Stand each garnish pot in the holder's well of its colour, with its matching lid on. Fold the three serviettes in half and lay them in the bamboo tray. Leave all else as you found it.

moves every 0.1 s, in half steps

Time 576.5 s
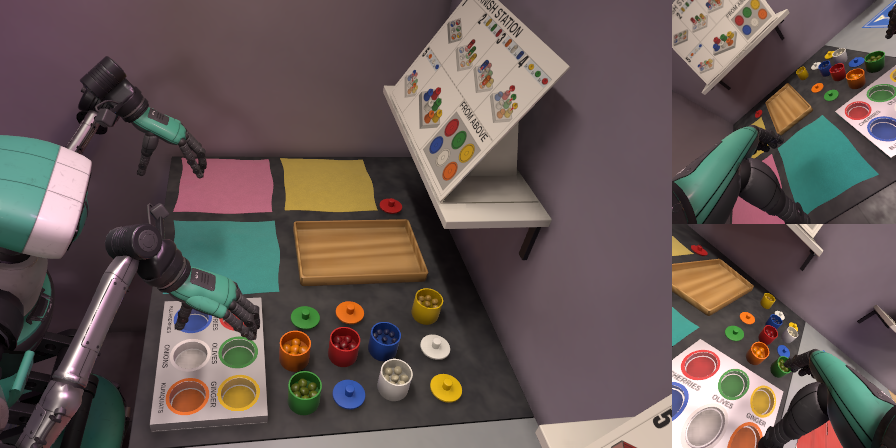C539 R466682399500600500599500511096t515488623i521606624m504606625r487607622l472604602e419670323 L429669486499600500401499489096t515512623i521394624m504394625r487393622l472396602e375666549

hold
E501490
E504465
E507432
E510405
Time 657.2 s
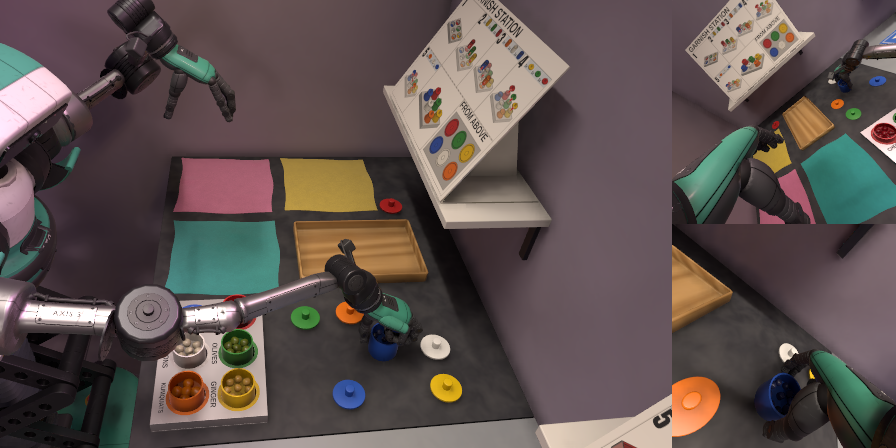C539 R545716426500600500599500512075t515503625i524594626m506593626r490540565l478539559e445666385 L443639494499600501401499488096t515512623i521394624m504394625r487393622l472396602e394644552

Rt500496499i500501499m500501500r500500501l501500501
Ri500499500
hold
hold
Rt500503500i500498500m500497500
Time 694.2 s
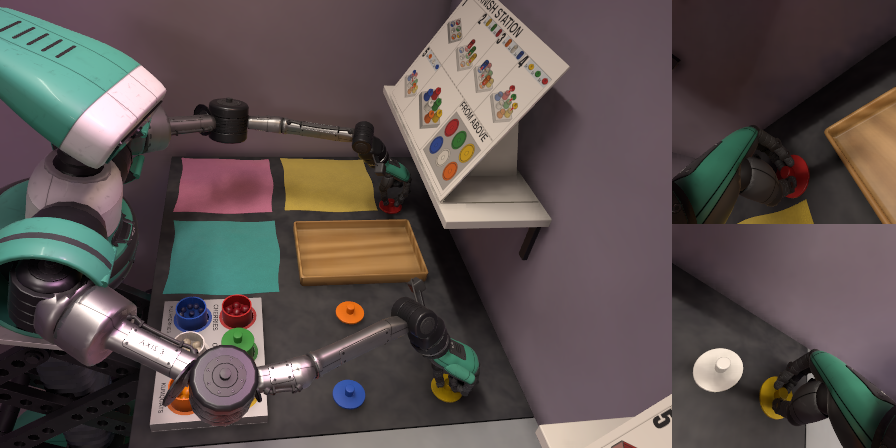C539 R575720405500600500600500498011t515535625i524560626m506562626r490540566l479539559e475673364 L558721544500600500403500478011t515468625i524443626m506441626r490460566l479461560e449669545

Rt501508497i499495498m500493498r500500499l500500499 Li500506500
Rt502512495i498492497m500491496r500500497l500500497 Lt500498499i499502499m500502499
Rt502514495i499492497l501500497 Lt500491498i499502499m500505499r500500499l500500499
Rm500492497r500500497 Lt501488497i498504498m500507498r500500497l500500497
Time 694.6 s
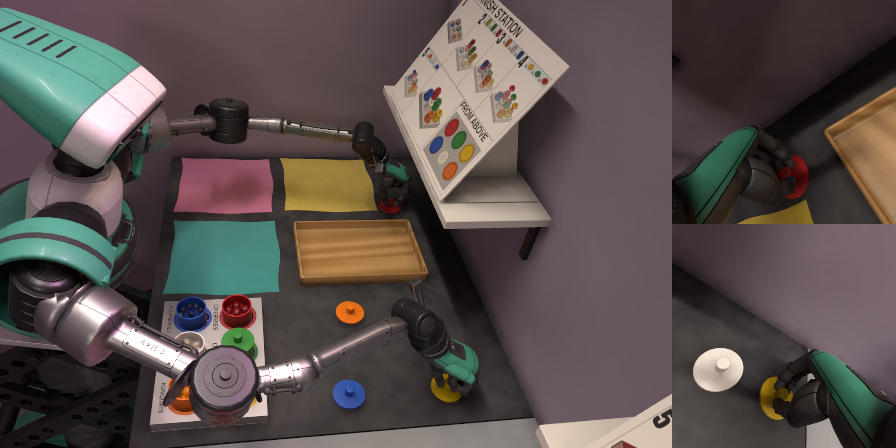C539 R575720405500600500600500498008t515535624i524558625m506560625r490540563l479539557e475673364 L558721544499600500403500478010t515468624i524446625m507441625r490460566l479461559e449669545

Rr500500497l501501498 Ll501500497
Rl500500498 Li499505498r500500497
Rr500500497l500500498 Lr500500497l501499497
Rr500501497l500500498 Li499504498
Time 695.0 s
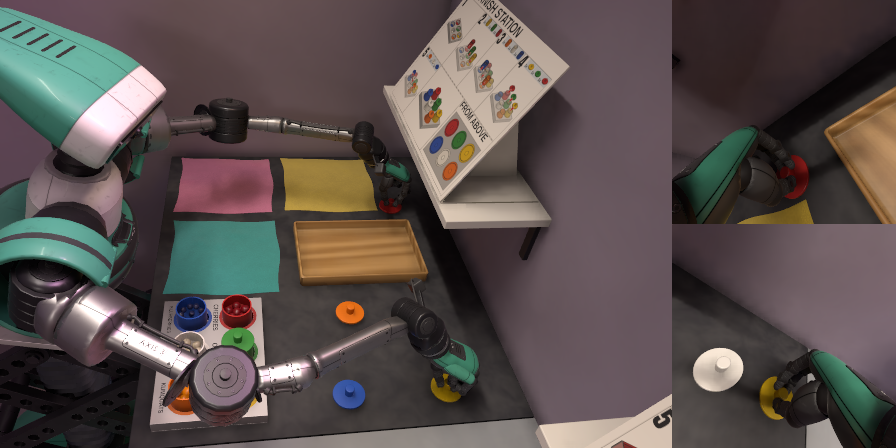C539 R575720405500600500600500498008t515535624i524558625m507560625r490540560l479540554e475673364 L558721544499600500403500478009t516468624i524447625m507441625r490460562l479460555e449669545

Lr500500497l500500498
Rr500501498l500501498 Lr500500497l500500498
R500496500 L500496500
R500490500 L500492500
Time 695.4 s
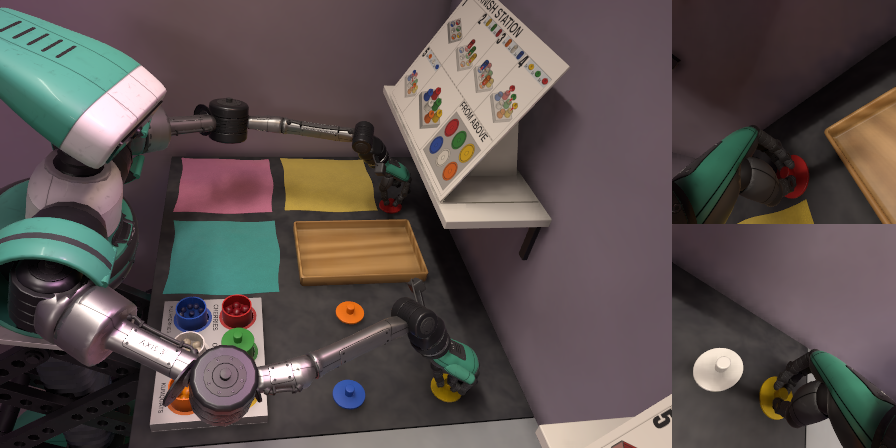C539 R575720405500600500600500498008t515535624i524558625m507560625r490541557l478541552e475673364 L558721544499600501403500478009t516468624i523446625m507441625r490460559l479460553e449669545

R500482500r499501499l500501499 L500484500t500490498r500499498l500499498
R496474499 L498476498
R488464500 L491468495
R478456499r500502499 L482462490t500490497i500503499m499507497r499499499l500499499
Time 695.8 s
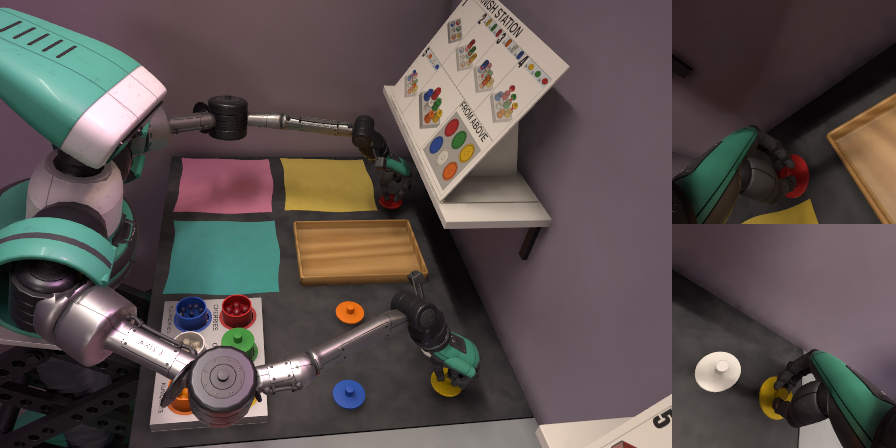C539 R573714405500600500600500498008t515535624i524558625m507560625r490542556l478542551e475671362 L557715543500600501403500478009t515468625i523446625m507441625r491459557l478459551e449668546

R467454499 L474458486
R457458498 L467458480
R453466497 L466464475500502500500t500490497r500498499e476484528
R449472497500496500500 L467470470t500488497i499504499m500508497
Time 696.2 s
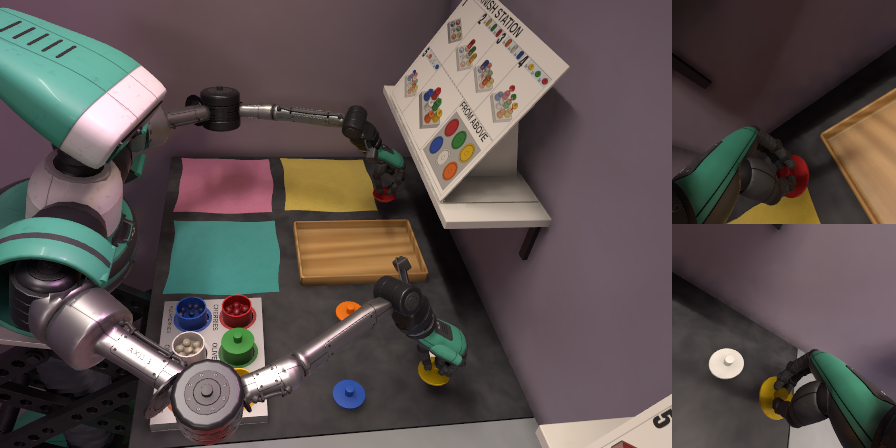C539 R564707404500600500600500498008t515535624i524558625m507560625r490543556l478542551e472669355 L551708539500600501402500478008t516467624i524446625m506441625r490458556l478458551e444665552

R445476496500492500500 L465474467498506500500t500487496m500509496
R439478497500488502500 L462474461498508500500i498505498
R431480498500486502500 L459474453500512502500
R425480499500482502500 L458476447500514502500t500487495i499504498
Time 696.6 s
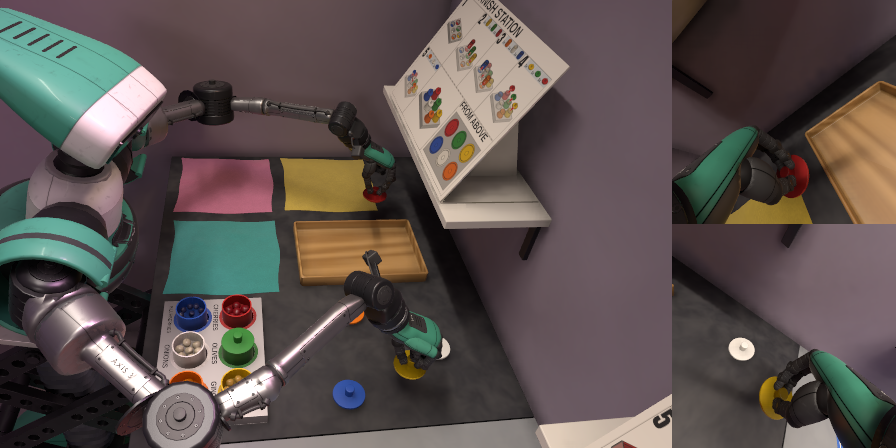C539 R551702404501600500600499507008t515535624i524558625m507559625r490543556l478542551e466668345 L543702530500600501401500485008t515467624i523447625m507441625r490457556l478458551e439664556

R419482497500478502500 L455478442498518500500
R415484496500474502500 L453480438498520500500
R408486495500472502500 L452482430500522502500
R402488496500470502500 L449484424500524502500e487492510
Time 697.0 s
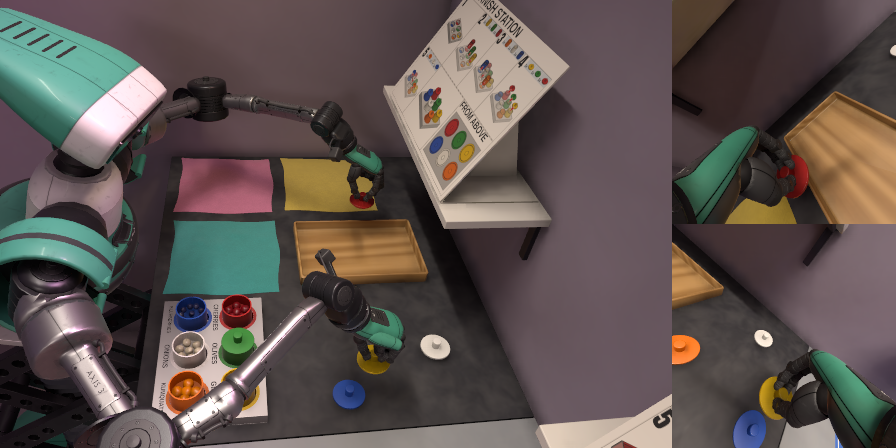C539 R533699403501600500597499525008t515535624i524558625m507559625r490543556l478542551e456666334 L533699517500600501400500499008t515467624i524447625m507441625r490457556l478458551e435663559

R394490495500466502500 L446488419500528502500e491492507
R394494495500466502500 L446490421498528500500
R413494496500472502500 L454492432498522500500t500487496i499503499m499510495
R435498499500478502500 L467496450500516502500
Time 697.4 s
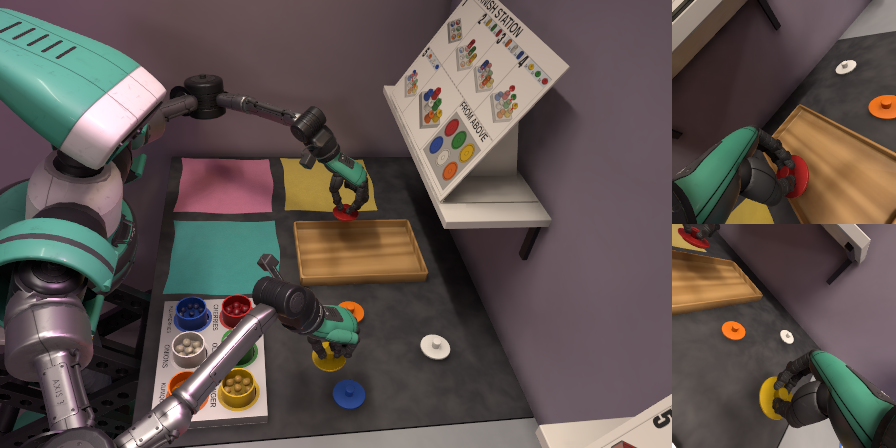C539 R514698402501600499590500544008t515535624i524558625m507559625r490543556l478542551e442663324 L522697502500600501401500516008t515467624i524447625m507441625r490457556l478458551e433663560

R466500501 L484498474500510502500
hold
hold
hold
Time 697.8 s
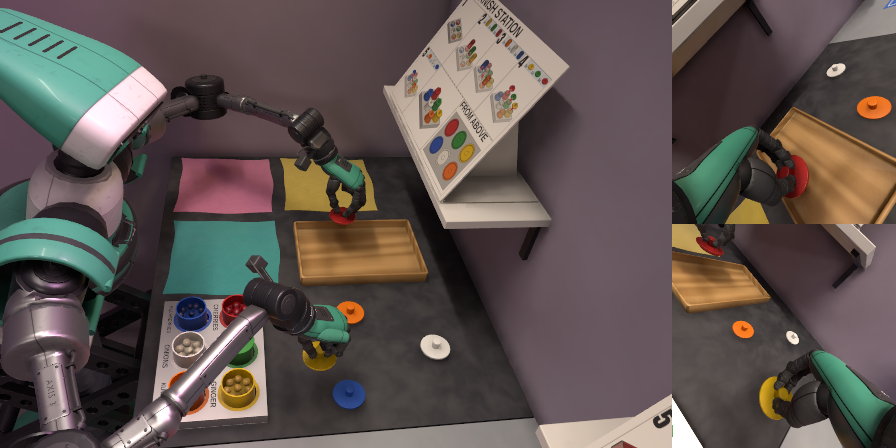C539 R511698402500600500588500547008t515535624i524558625m507559625r490543556l478542551e439662322 L521697500500600501402499520008t515467624i524446625m507441625r490457556l478458551e434663560

B499500500
B492499500
B478497500
B462495500
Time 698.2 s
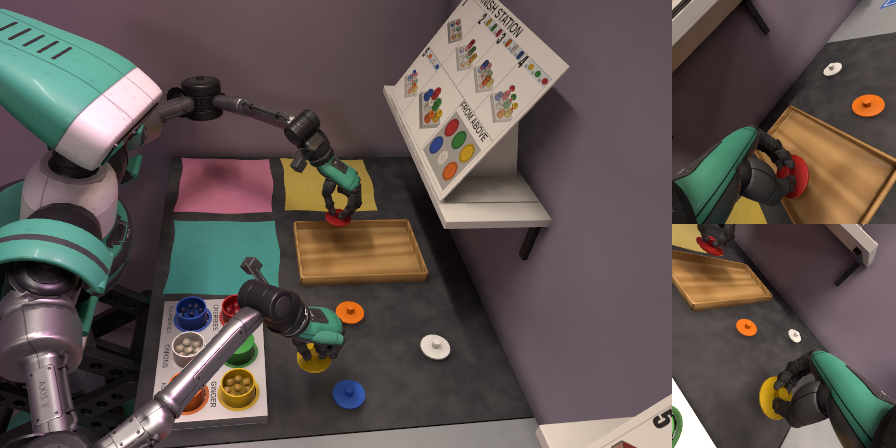C539 R507699401499600500588501547008t515535624i524558625m507559625r490543556l478542551e436662321 L517698498499600500402499520008t515467624i524446625m507441625r490457556l478458551e430663559

B450494500
B445493500
B445493499
B451494499
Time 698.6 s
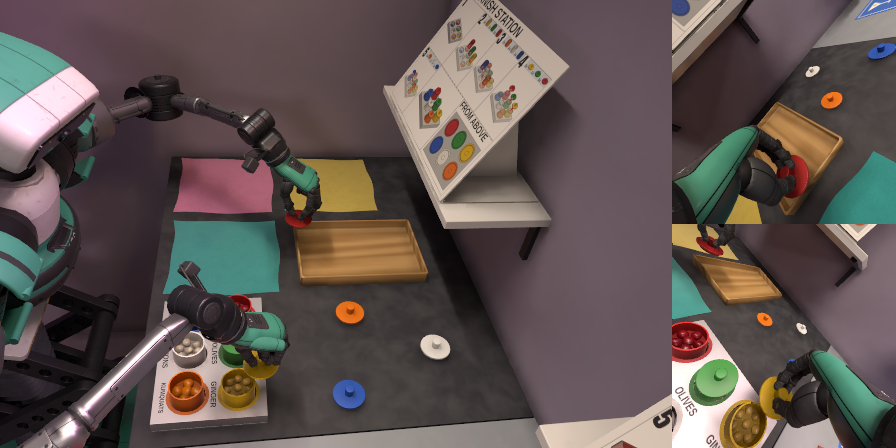C539 R483698394500600500588500547008t515535624i524558625m507559625r490543556l478542551e414662316 L493696492500600501402500520008t515467624i524446625m507441625r490457556l478458551e409663554

B462495500
B477497500
hold
hold
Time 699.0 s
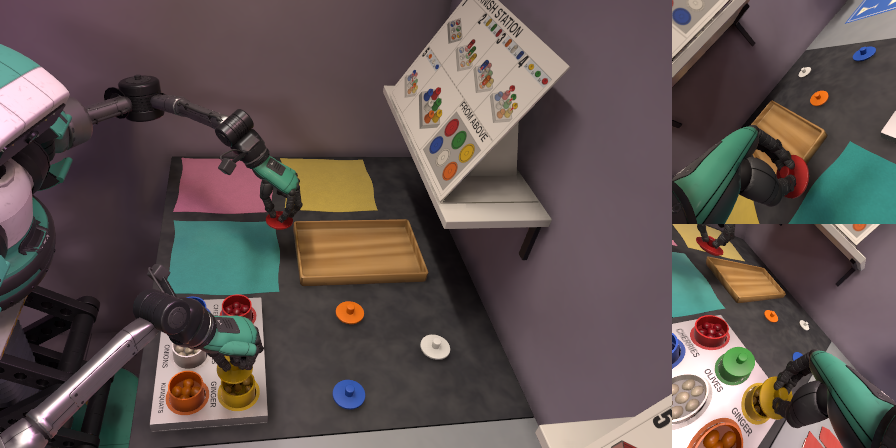C539 R475698392500600500588500547008t515535624i524558625m507559625r490543556l478542551e403662313 L485696490500600501402500520008t515467624i524446625m507441625r490457556l478458551e398663551

hold
hold
hold
Li499502499m499511495
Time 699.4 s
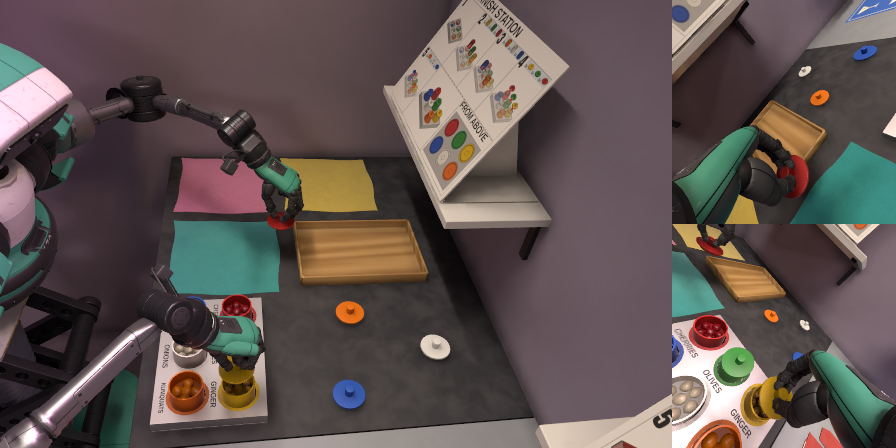C539 R475698392500600500588500547008t515535624i524558625m507559625r490543556l478542551e404662313 L486696490500600501402500520008t515467624i524446625m507441625r490457556l478458551e398663551

R500500500
hold
hold
hold
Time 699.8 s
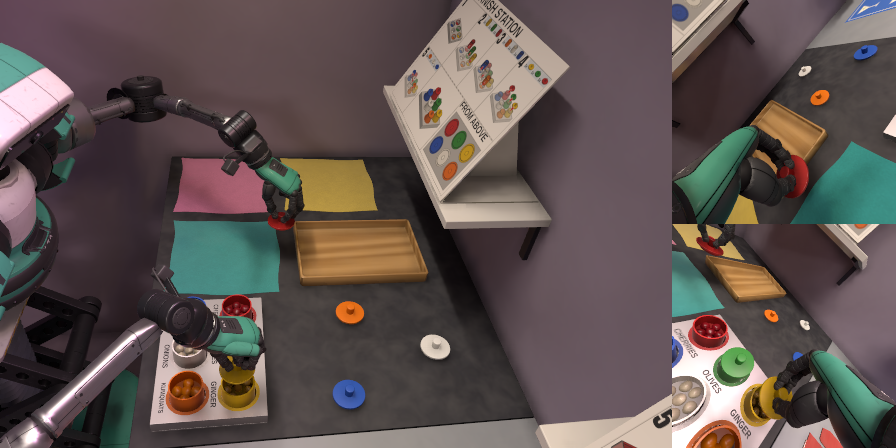C539 R475698392500600500588500547008t515535624i524558625m507559625r490543556l478542551e404662313 L486697490500600501402499520008t516467624i523446625m506441625r490457556l478458551e398663551

R498504500
R500510500t501514495i498494498
R500516500
R500520500
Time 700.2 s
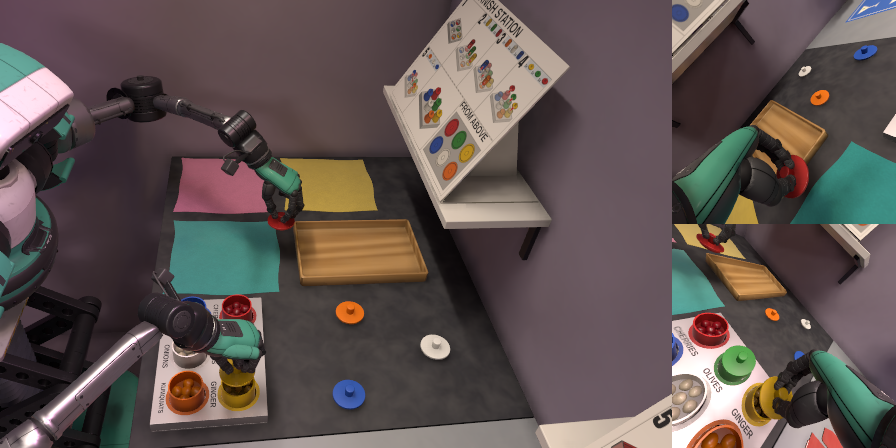C539 R475701392500600500588500547008t515535624i524558625m507560625r490543556l478542551e403662313 L486697490500600501402499520008t516467624i523446625m506441625r490457556l478458551e398663551

R500522500
R500522498
R500516500
R500512500
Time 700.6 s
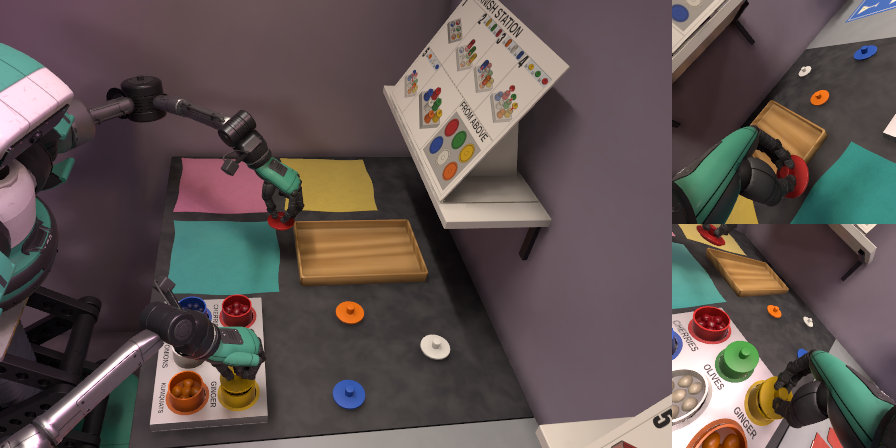C539 R476705392500600500588500547008t515535624i524558625m507560625r490543556l478542551e403663313 L486697490500600501402499520008t516467624i523446625m506441625r490457556l478458551e398663551

hold
hold
hold
R500502500
R500506500
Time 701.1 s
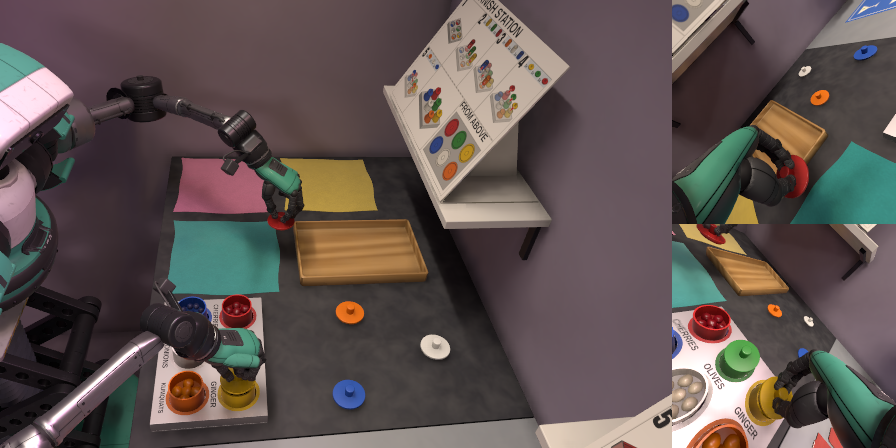C539 R476706392500600500588500547008t515535624i524558625m507560625r490543556l478542551e403663313 L486697490500600501402500520008t516467624i523446625m506441625r490457556l478458551e398663551

R500508500 Lt499487496m499511494
R500506500
R498506500
R498508500
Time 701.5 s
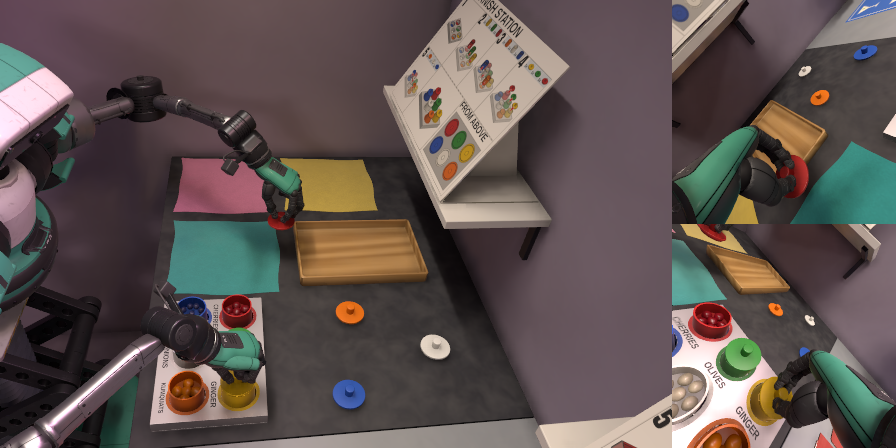C539 R476707392500600500588500547008t515535624i524558625m507560625r490543556l478542551e403663313 L486697490500600501402499520008t515467624i523446625m506442625r490457556l478458551e398663551

R500508500
R500506500
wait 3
R500500500t500511497i499496499m499494497
Rt500504499i500499500m500498499
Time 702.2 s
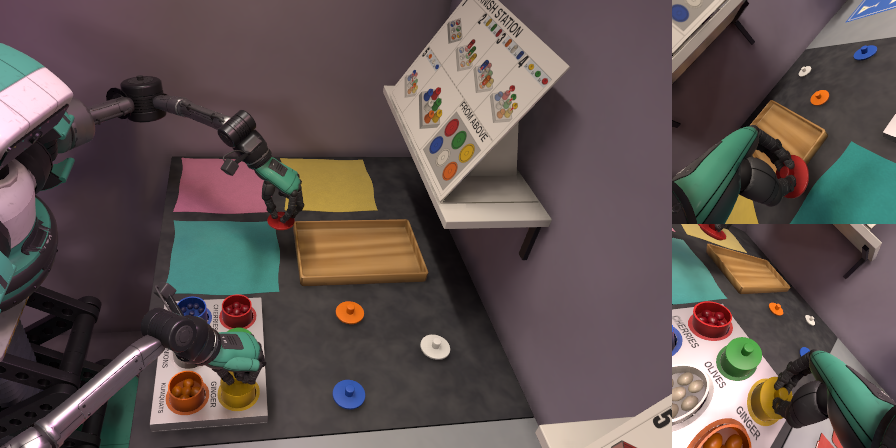C539 R476708392500600500588500547009t515535624i524558625m506559625r490543556l478542551e403664313 L486697490500600501402499520008t515467624i523446625m506442625r490457556l478458551e398663551

Rt500499500i500501500m500501500
Rt500499500
Rt500498500i500502500m500502500 Lt498487496
Rt500498500i500503500m500503500
Rt500494500i500507500m500506500r500499501l500499501
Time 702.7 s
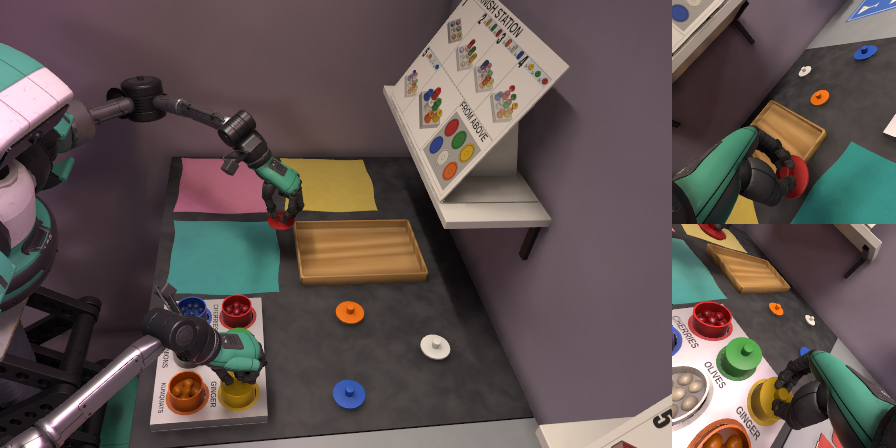C539 R476708392500600500588500547014t515533624i524561625m506563625r490543556l478542551e403664313 L486697490500600501402500520008t515467624i523446625m506442625r490457556l478458551e398663551

Rt500488500i500512500m500510500r500499502l500500503
Rt500487500i500512500m500507500r500498506l500499503
Rt500489500i499509500r500499504l501497504
Ri499505500m500502500r500499507l501498505
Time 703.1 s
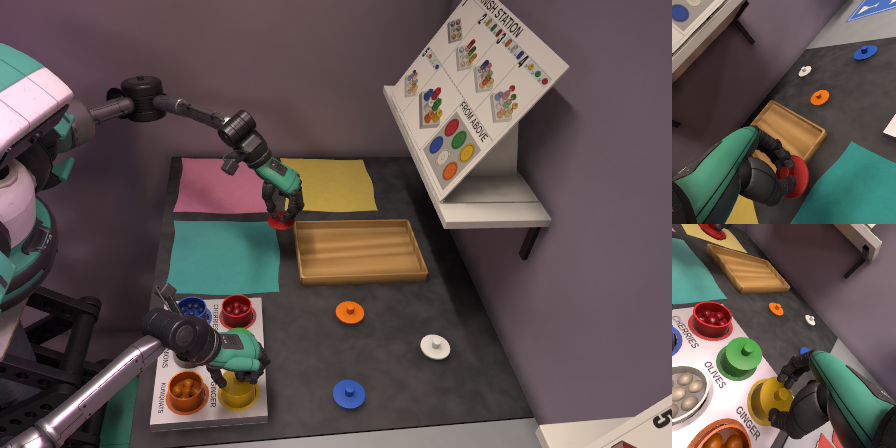C539 R476708392500600500588500547037t515519624i523574625m506570625r490541561l478539555e403664313 L486697490500600501402500520008t515467624i523446625m506442625r490457556l478458551e398663551

Rt500501500r500499505l500500503
Rt500504500m500501500r500499503l500501503
Rt500505500i501499500r500500502l500500502
Ri501498500m500499500r500500501
